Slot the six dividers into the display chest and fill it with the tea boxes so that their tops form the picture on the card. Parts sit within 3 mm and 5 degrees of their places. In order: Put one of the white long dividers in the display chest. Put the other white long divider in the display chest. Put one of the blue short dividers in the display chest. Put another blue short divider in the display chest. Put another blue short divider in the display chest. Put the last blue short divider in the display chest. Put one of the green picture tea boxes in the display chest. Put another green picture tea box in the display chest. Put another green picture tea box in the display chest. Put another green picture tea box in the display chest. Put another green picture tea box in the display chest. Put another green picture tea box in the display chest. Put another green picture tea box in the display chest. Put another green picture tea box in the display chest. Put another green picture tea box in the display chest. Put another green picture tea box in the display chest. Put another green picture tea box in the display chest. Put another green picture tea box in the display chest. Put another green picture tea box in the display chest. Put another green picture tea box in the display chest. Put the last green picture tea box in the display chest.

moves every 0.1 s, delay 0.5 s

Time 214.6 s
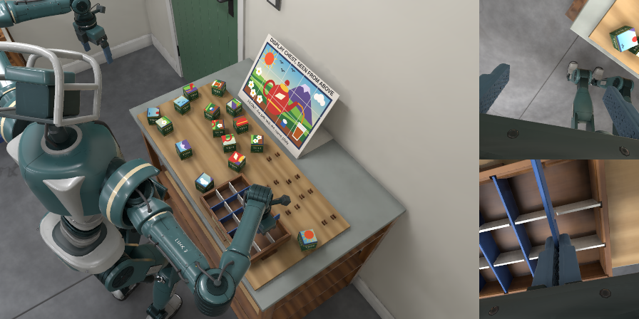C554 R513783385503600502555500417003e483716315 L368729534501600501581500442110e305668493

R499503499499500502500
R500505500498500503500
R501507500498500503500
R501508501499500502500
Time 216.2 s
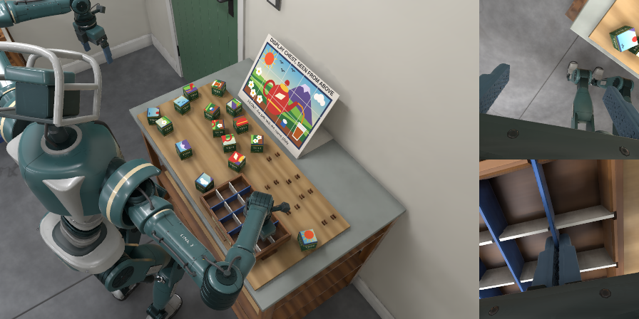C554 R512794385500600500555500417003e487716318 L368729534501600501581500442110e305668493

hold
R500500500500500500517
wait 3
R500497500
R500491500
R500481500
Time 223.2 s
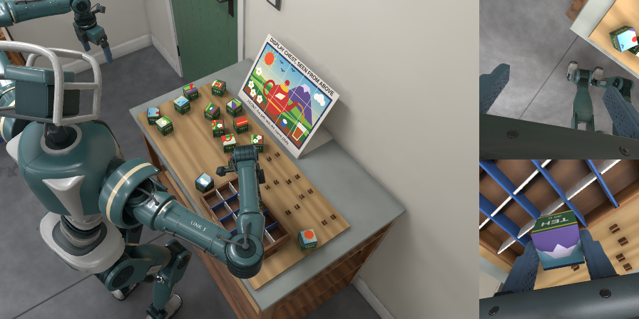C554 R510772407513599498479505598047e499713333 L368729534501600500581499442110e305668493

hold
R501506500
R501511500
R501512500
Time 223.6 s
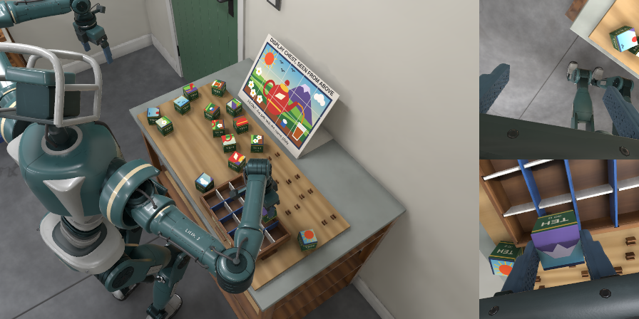C554 R519774399515599497446510584047e495715327 L368729534501600501581500442110e305669493

R500509500
R497505500
R495502501
R497503501500500501500
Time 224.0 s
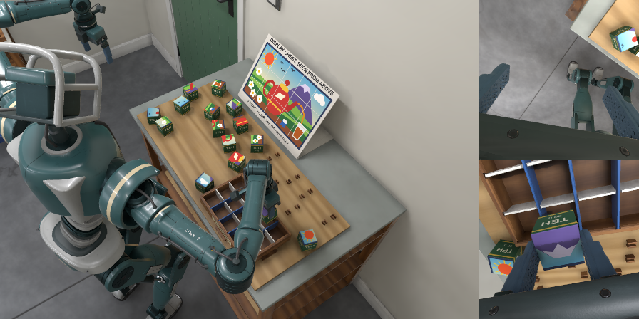C554 R519775398515599497445511583047e495715327 L368729534501600501581500442110e305669493

R500506500501500504500
R503510499502501507500
R505513499502501509500
R504514499501500508500
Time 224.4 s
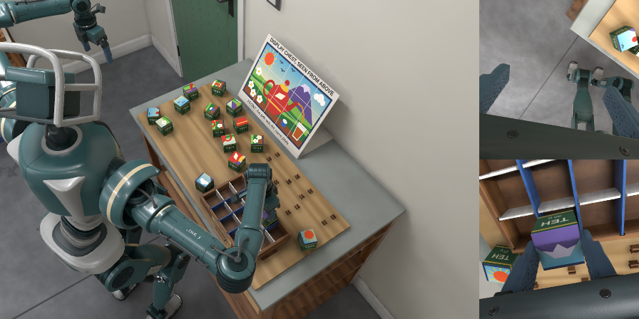C554 R519779398515599497445511583047e495715327 L368729534501600501581500442110e305669493

R503514499501500506500
R502510500501500503500
R501506500
R499503500
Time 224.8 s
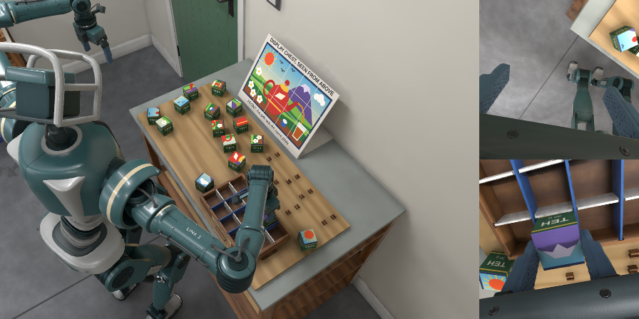C554 R519782398509600498445506583047e495715327 L368729534501600501581500442110e305669493

hold
hold
hold
R500501500500500501517
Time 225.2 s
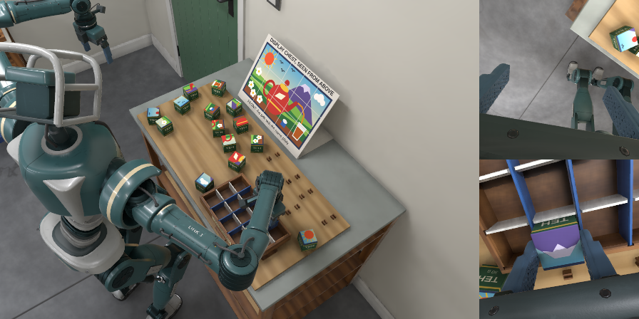C554 R520787398500600500445500584047e496715329 L368729534501600501581500442110e305669493

hold
hold
hold
R500495500
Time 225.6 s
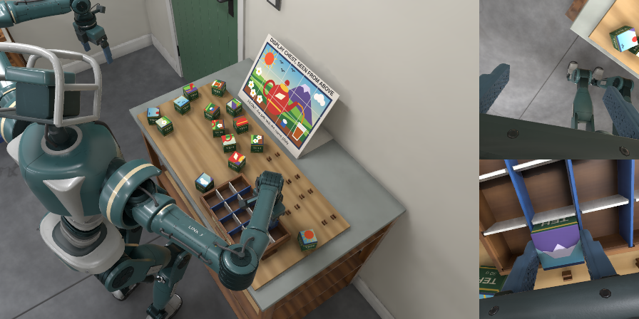C554 R520788398500600500445500583047e497715329 L368729534501600501581500442110e305669493

R500487500
R500480500
R499478501
R490483506500506500500
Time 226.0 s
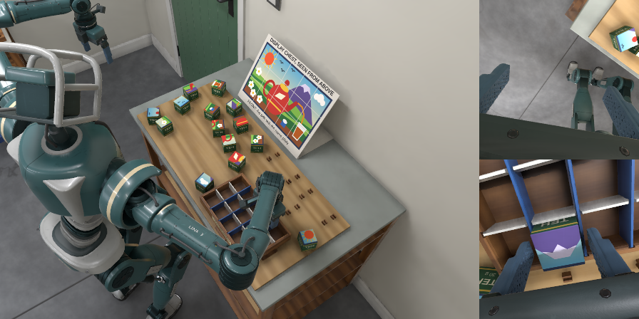C554 R520788398499600500445500583064e497715329 L368729534501600501581500442110e305669493

R477492515500515500500
R463497526500524500500
R453500533500531500500
R448501536500534500500e519496533
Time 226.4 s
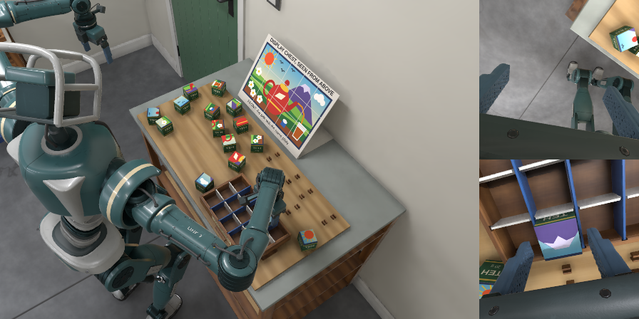C554 R520782398499600500445500583064e496715328 L368729534501600501581500442110e305669493

R445500537500536500500e521493542 Le500496500
R445502537500536500500e520494551
R446504536500536500500e519497558
R449506534500534500500e515500561
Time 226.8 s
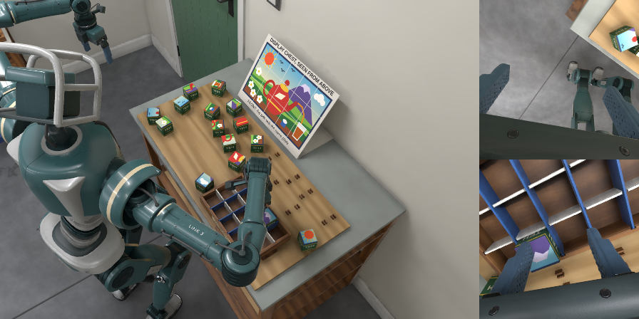C554 R508778406500600500468500595064e498715331 L368729534501600501581500442110e305669493

R454507531501531500500e509502559
R464507524501524501500e503503547
R480504514501514501500e501502526
R492502506e500501510
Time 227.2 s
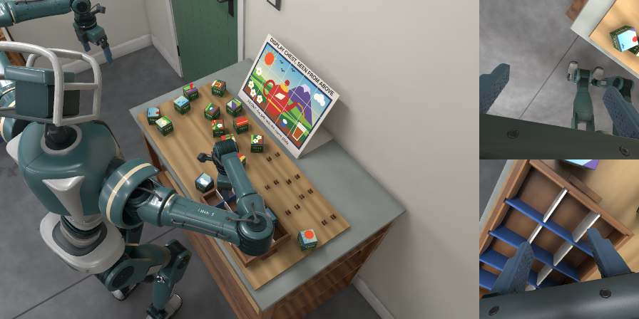C554 R484779422500600500521500598064e507713348 L368729534501600500581500442110e305668493

R498501502500502500500e501499502
R500501500500501500500
R500500500
hold
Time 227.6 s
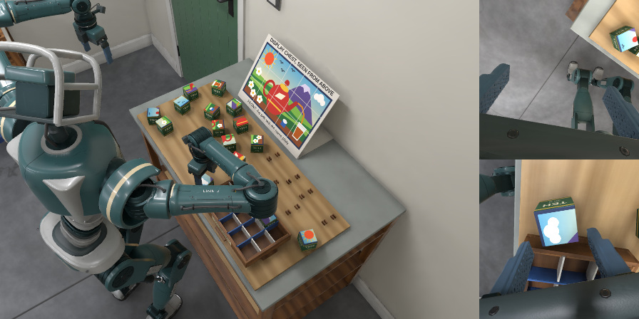C554 R466782434500600500557500582064e511713373 L368729534501600500581500442110e305668493

R500503500
R500510500
R500515500
R500516500
R500513500
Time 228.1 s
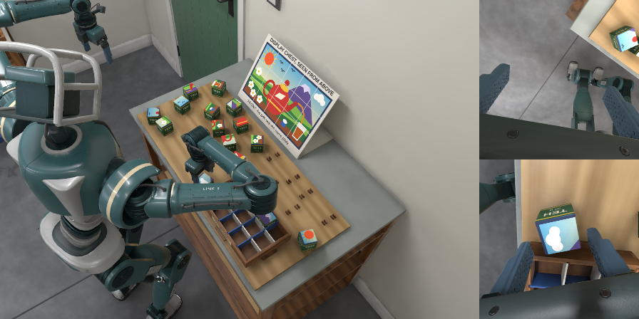C554 R465782435500600500560500580064e511713376 L368729534501600500581500442110e305668493

R500509501
R500505500500501500479
hold
hold
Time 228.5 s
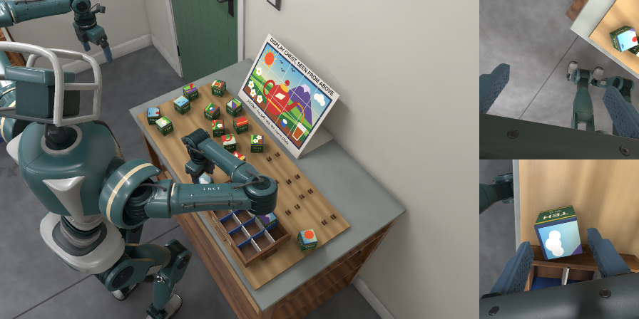C554 R465786435500600500560500580064e511715377 L368729534501600501581500442110e305668493

hold
hold
hold
R500495500
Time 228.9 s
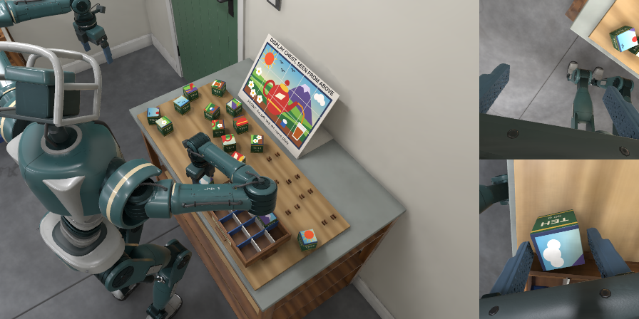C554 R465790435500600500560500580063e511717378 L368729534501600501581500442110e305668493

R500487500
R500474500
R500459500
R504454497500506500500
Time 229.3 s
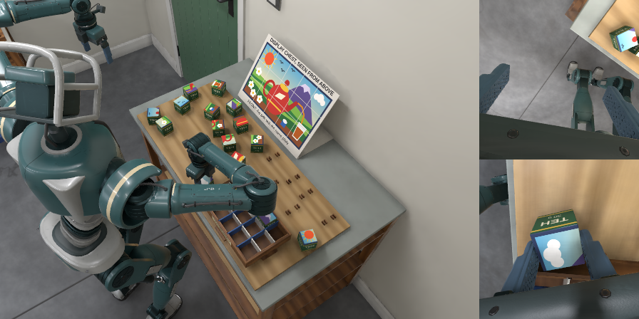C554 R465790435500600500560500580047e511717377 L368729534501600501581500442110e305668493

R510459492500516500500e499482481
R516472487500527499500e498487476
R522487482499537498500e498497470
R526496480499542498500e497503466
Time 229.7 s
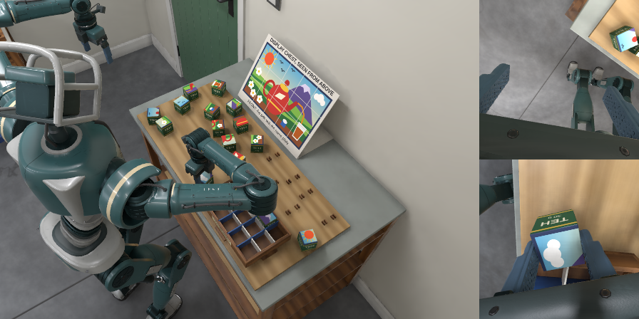C554 R465782435500600500560500580047e511715376 L368729534501600501581500442110e305668493

R528500479501544498500e494504463
R527500479501544498500e492503466
R526500479501545498500
R527500479501544497500
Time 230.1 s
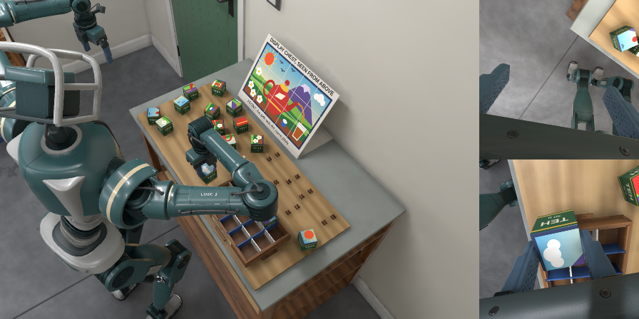C554 R470767431501600501581499559047e511708369 L368729534501600500581500442110e305668493

R527500479501544497500
R527500479502544497500
R527500479502544497500
R527500479503544497500
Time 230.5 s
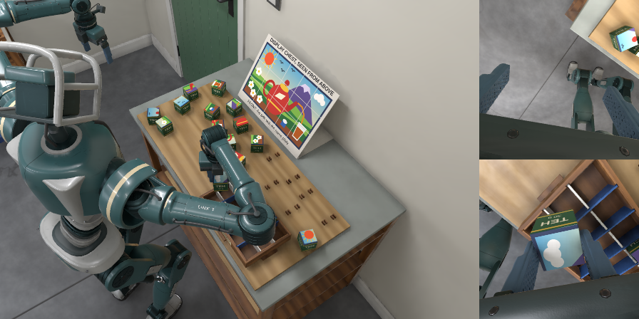C554 R482766422503600500600497496047e508709353 L368729534501600500581500442110e305668493

R527500479503544497500
R527500479503544497500
R526500479503543497500
R527500479504544497500
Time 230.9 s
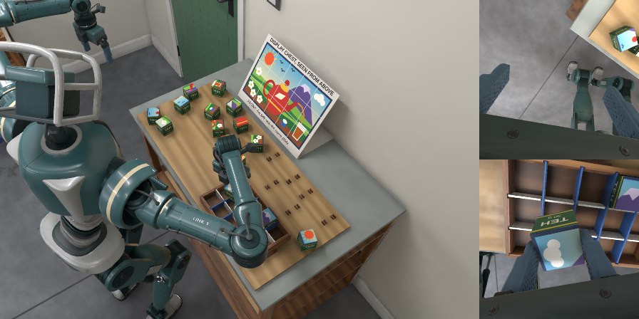C554 R494767412507600499576494435047e503712340 L368729534501600500581500442110e305668493

R527500479505544497500e487505485
R527501479505544497500e488506487
R527502480505543497500e490505490
R525504481504540497500e492503491
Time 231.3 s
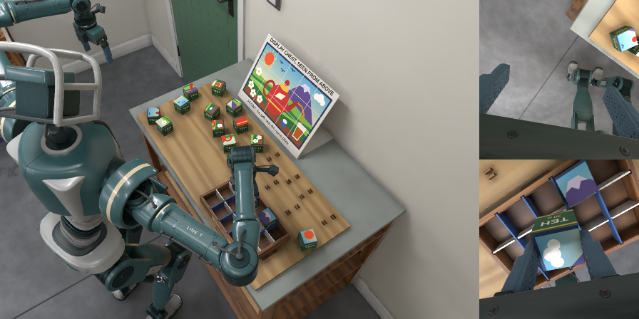C554 R506767403510600498519496402047e497714330 L368729534501600500581500442110e305668493

R522505483504536497500e493503493
R516505487503527498500
R509503493502515499500
R504502497501507499500
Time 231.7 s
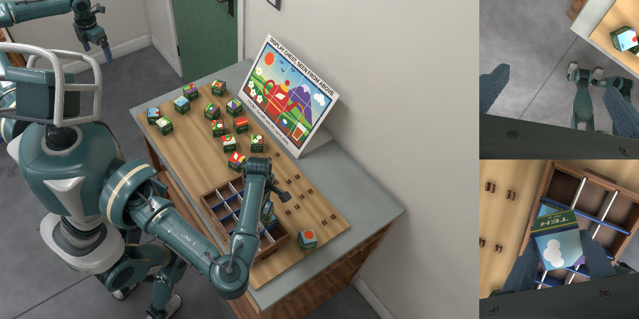C554 R518767394512599498455504411047e492716323 L368729534501600501581500442110e305668493

R501500499
hold
hold
hold
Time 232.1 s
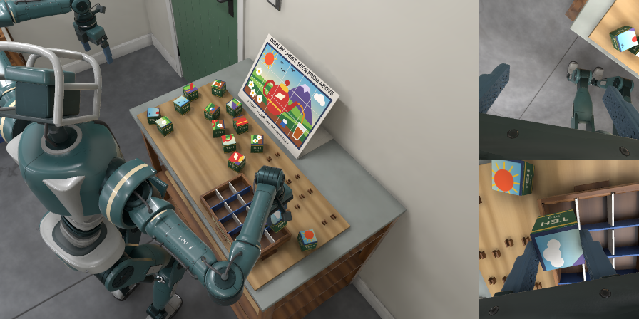C554 R526769388514599497419510442047e489717320 L368729534501600501581500442110e305668493

R500507500
R501514500
R502519500
R502520500
R501516500
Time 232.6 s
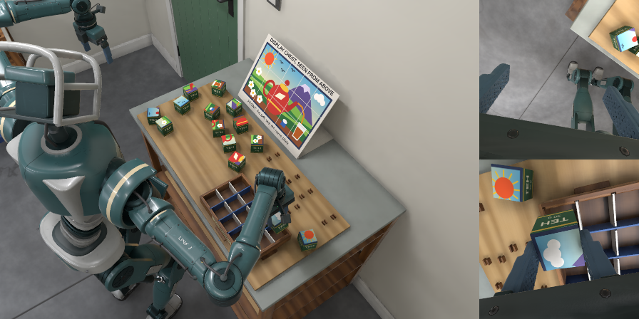C554 R527769387515599497417511445047e489717319 L368729534501600501581500442110e305668493

R499510500
R497505500
R495502501
R497503501501500502500
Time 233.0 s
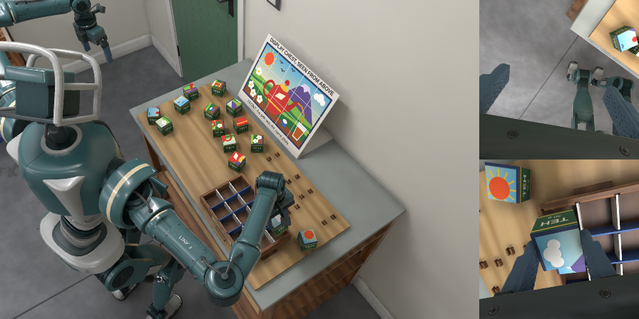C554 R527774387515599497418511444047e489717320 L368729534501600501581500442110e305668493

R500506500501500504500
R503510499501500507500
R504513499502500509500
R504514499502500508500
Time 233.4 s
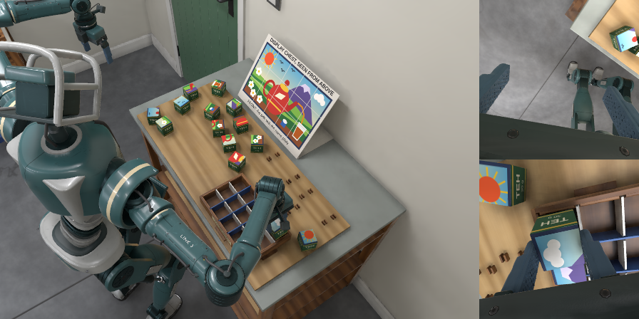C554 R527779387515599497418511445047e489717320 L368729534501600501581500442110e305668493

R503514500501500506500
R502511500
R501507500
hold
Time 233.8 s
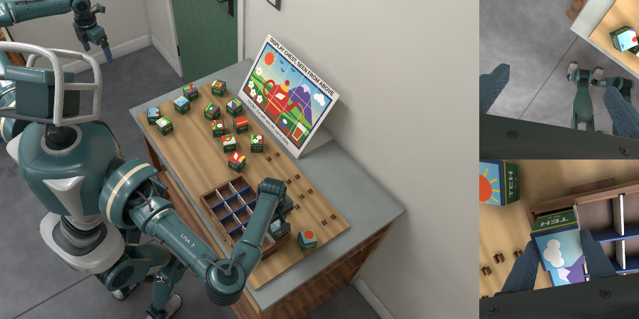C554 R526782387509600498417507445047e490716321 L368729534501600501581500442110e305668493

hold
hold
R500501500500500501517
hold
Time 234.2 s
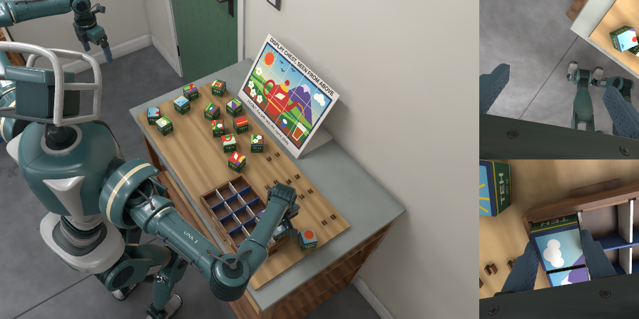C554 R528788387500600500417500445047e492716323 L368729534501600501581500442110e305668493

R500501500500500500500
hold
hold
hold
R500496500
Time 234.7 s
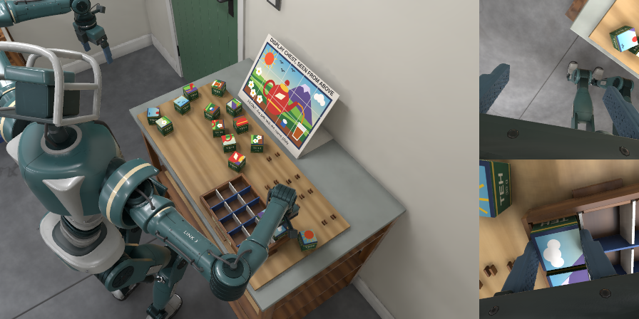C554 R528788387499600501417500445049e492716323 L368729534501600501581500442110e305668493

R500490500
R500483500
R500478500
R505481499500502500500
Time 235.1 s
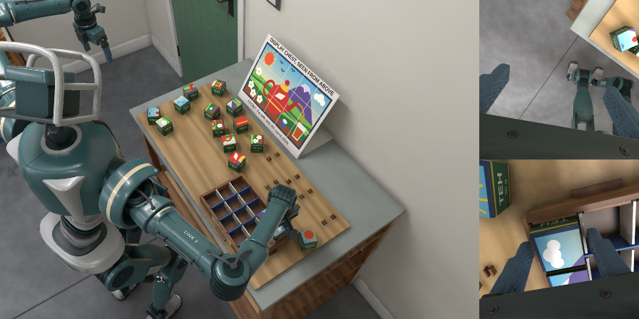C554 R528788387499600501417500445064e492716323 L368729534501600501581500442110e305668493

R513490496500506500500
R526497493500511500500
R540500490499516500500
R545503489499517500500
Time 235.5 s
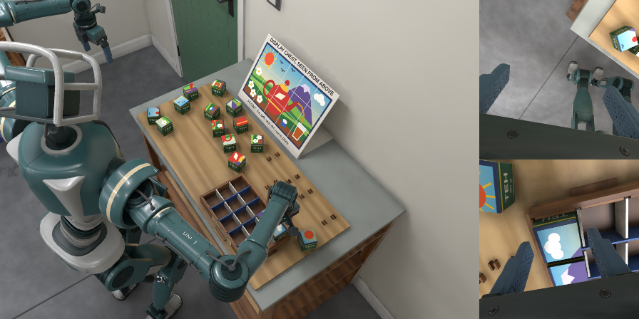C554 R528783387500600501417500445064e491716322 L368729534501600501581500442110e305668493

R541507490500516500500
R531508492500513499500
R517507495500507499500
R508504498500503499500
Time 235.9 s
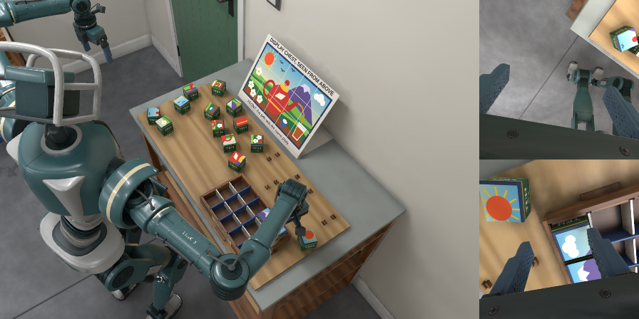C554 R536779385499600501411500455064e492716323 L368729534501600501581500442110e305668493

hold
hold
hold
R500506500
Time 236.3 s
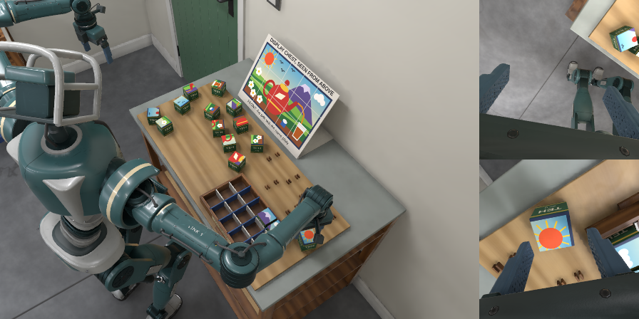C554 R552782381499600500403499475064e497715330 L368729534501600501581500442110e305668493

R500513500
R500516500
R500515500
R499511500
R500506500500500500479
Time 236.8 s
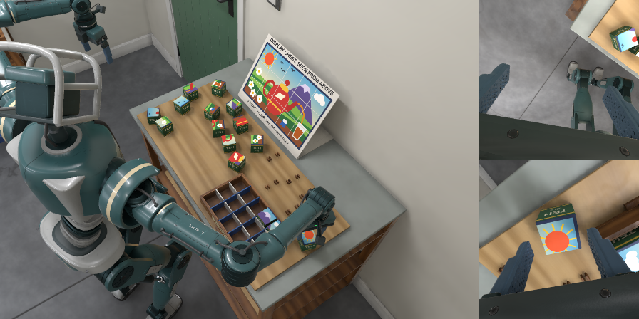C554 R553782381500600500403500476064e498715331 L368729534501600501581500442110e305668493

hold
R500501500
hold
hold
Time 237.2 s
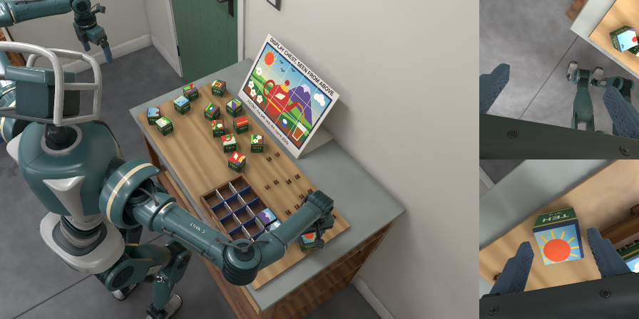C554 R553788381500600500403500476064e498715332 L368729534501600501581500442110e305668493

hold
R500499500
R500492500
R499481502500497500500
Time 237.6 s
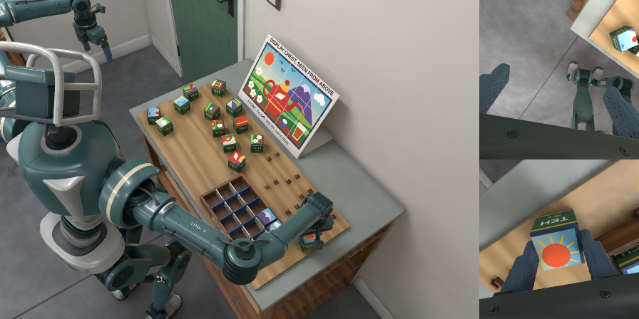C554 R553790381500600500403500476048e499715332 L368729534501600501581500442110e305668493

R493465506500488500500
R487454512500478499500
R482456517499467499500
R477466521498460499500
R476481523499457499500
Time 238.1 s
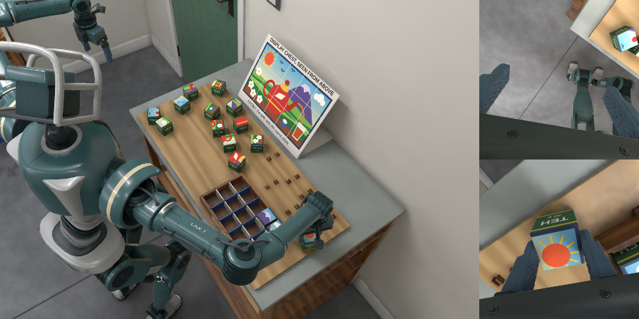C554 R553788381500600500403500476047e499715332 L368729534501600501581500442110e305668493

R475493523499456499500
R475499523498456499500
R475500523498456499500
R475500523498456499500
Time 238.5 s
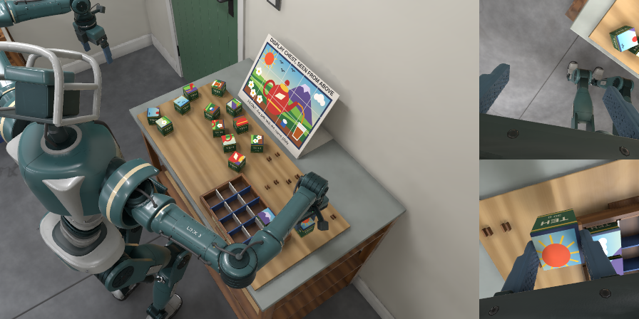C554 R546770387501600500419501441047e497714329 L368729534501600501581500442110e305668493

R475500523497456499500
R476500523497456499500
R475500523497456499500
R475500523497456499500e508495514 Le501500500
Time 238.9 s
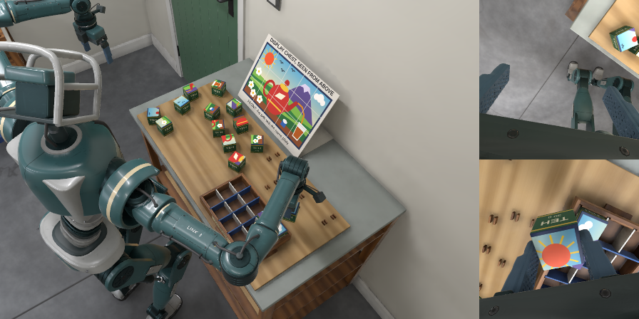C554 R535767397504600499473500404047e498714330 L368729534501600501581500442110e305668493

R475499523496456499500
R475498524496454499500
R474501523495455499500
R475503523495456499500
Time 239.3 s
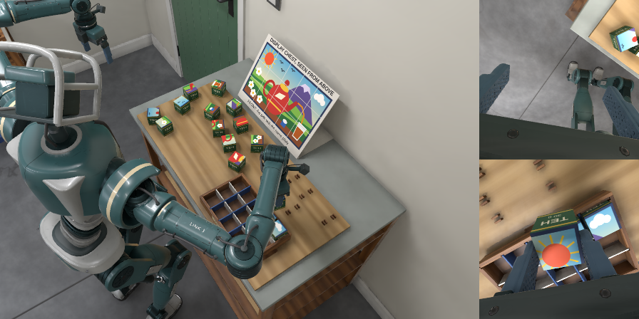C554 R525767407507600498538496408047e500713334 L368729534501600501581500442110e305668493

R475506523495456500500
R475509524494456500500e509493529
R476511523494457500500
R479511520495462499500
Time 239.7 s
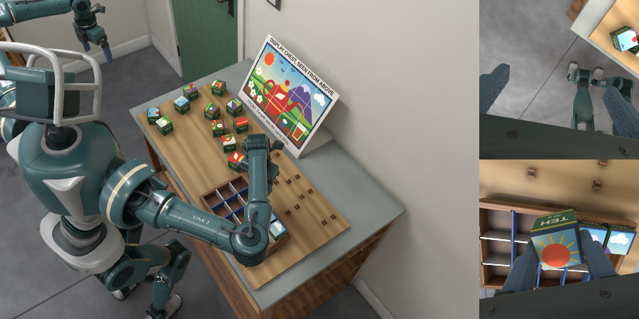C554 R514767416510599498587490451047e504711341 L368729534501600501581500442110e305668492

R482511516496468500500
R488508510497479500500
R494505505498489500500
R498502502
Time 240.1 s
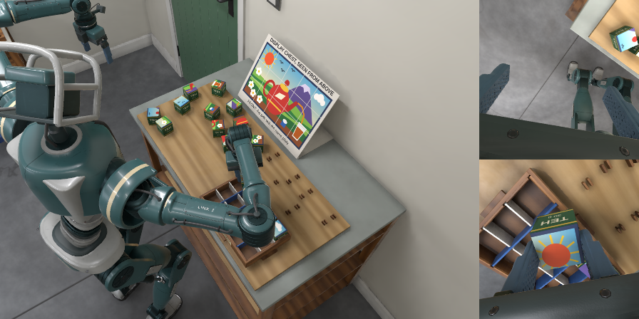C554 R503770427513599497598487516047e508709352 L368729534501600501581500442110e305668492

hold
R500500500
hold
R500501500
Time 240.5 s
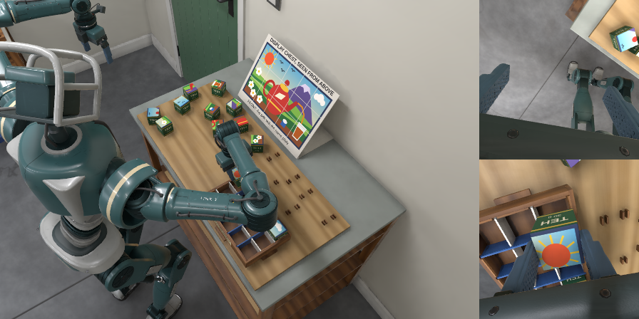C554 R496774432515599497583489554047e510709362 L368729534501600501581500442110e305668492

R501506500
R501512500
R501512500
R500509500
R497505500
R495503501
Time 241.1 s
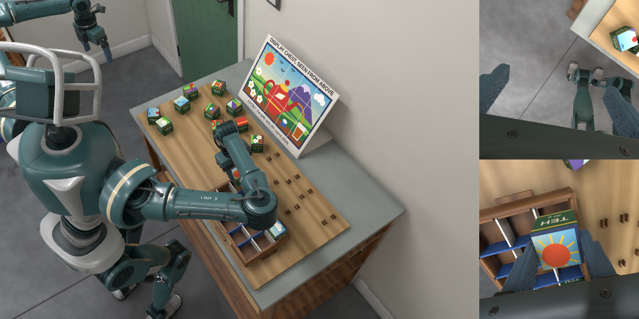C554 R496774433515599497582489556047e510709363 L368729534501600501581500442110e305668492

R497503501501500502500
R500506500501500504500
R503510500502500507500
R504513500502500509500
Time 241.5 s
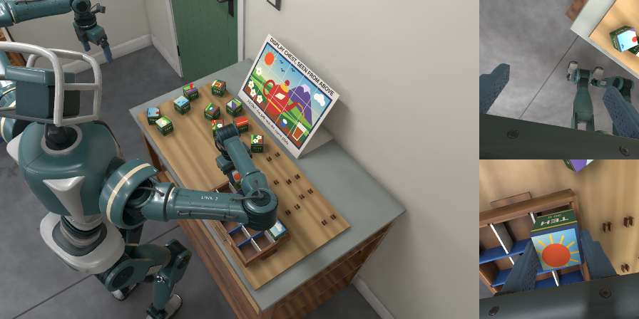C554 R496779433515599497582489556047e510711364 L368729534501600501581500442110e305668493

R504514499502500508500
R503513499501500506500
R502511499
R501507500
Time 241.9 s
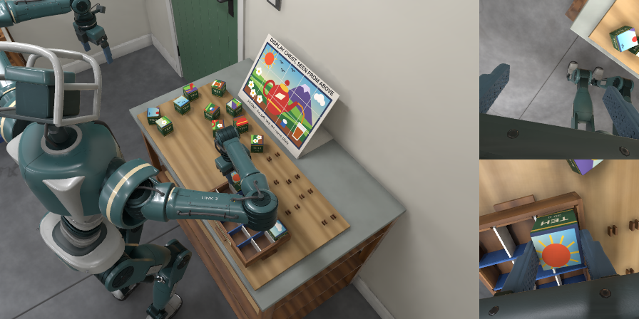C554 R495781433512599497583491555047e510711364 L368729534501600501581500442110e305668492

hold
hold
R500500500
hold
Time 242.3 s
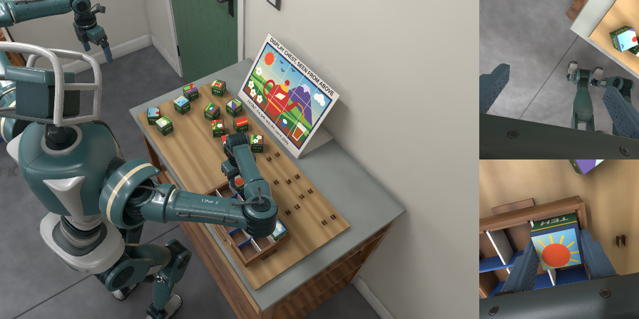C554 R497787433501600500583500555047e510714361 L368729534501600501581500442110e305668493

hold
hold
R500500500500500500517
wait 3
R500497500
